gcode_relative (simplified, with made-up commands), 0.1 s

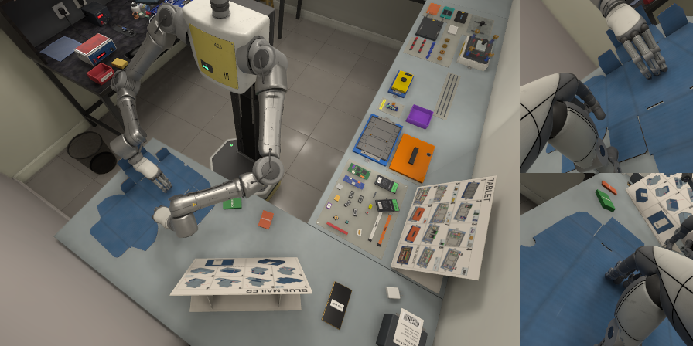R 563 -51 15, 2 3 -100, 4 100 3, 104, tips 8 -13 132, 25 110 136, 7 111 134, -11 113 131. L 683 143 60, 3 -20 -98, -13 97 -21, 26, tips 15 -21 122, 17 -80 123, 7 -47 80, -11 -44 71. Base. Camera 753 657 1092, -40 -28 -87, -57 82 0

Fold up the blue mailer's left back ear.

T1 G91 G1 X-0.1 Y-0.2 Z-0.9 A0.0 B0.0 C0.0 S91.5
T1 M100 (thumb) 0.0 1.6 0.5
T2 G91 G1 X-0.3 Y-1.3 Z-7.9
